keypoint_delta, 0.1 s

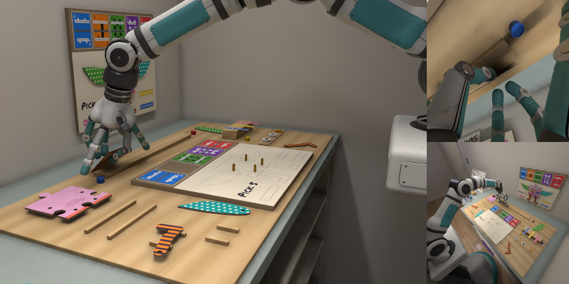R -259 285 910, -26 96 13, -84 -29 45, 23, tips 0 -19 145, 107 -35 134, 12 16 145, -12 16 145, -108 -35 133. Base. Camera 336, 0 27 96, 100 0 0

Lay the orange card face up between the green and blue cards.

R500500500496499502504501498t500505498i503499498m498497498r502497498l498499498 B500500500
